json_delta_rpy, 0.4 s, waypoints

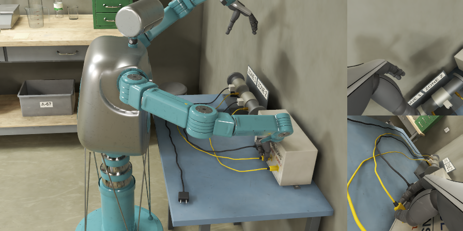R 568 -337 59, 12 3 -99, -10 99 2, 12, tips 16 31 124, 21 59 125, 4 58 126. L 555 98 413, 0 0 -100, -100 0 0, 96, tips 15 12 123, 21 -106 124, 4 -106 125. Base. Camera 40 -1667 953, 12 88 -47, 99 -12 3

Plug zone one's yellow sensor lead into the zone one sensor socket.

{"right": {"position": {"x": 16.0, "y": -4.6, "z": -0.8}, "rotation": {"roll": 0.0, "pitch": -0.3, "yaw": -0.2}, "grip": 0.00, "thumb": {"thumb_x": 4.4, "thumb_y": 47.1, "thumb_z": -27.4}, "index": {"index_x": -2.0, "index_y": -31.2, "index_z": -17.2}, "middle": {"middle_x": 1.8, "middle_y": -19.9, "middle_z": -11.2}}, "left": {"position": {"x": 0.8, "y": -0.1, "z": -0.7}, "rotation": {"roll": 0.0, "pitch": 0.1, "yaw": 0.0}}, "base": {"forward": 0.3, "left": 0.0, "turn_left": 0.0}}
